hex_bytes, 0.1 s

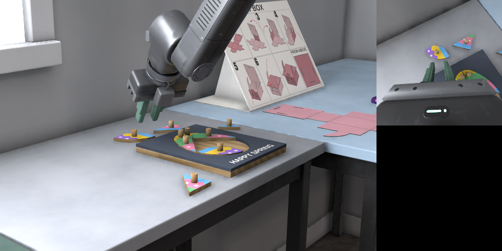R -86 308 1189, -27 81 52, 89 0 46, 22. Camera 1158, 0 27 96, 100 0 0

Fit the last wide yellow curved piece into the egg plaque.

8347C282278684787BCBD
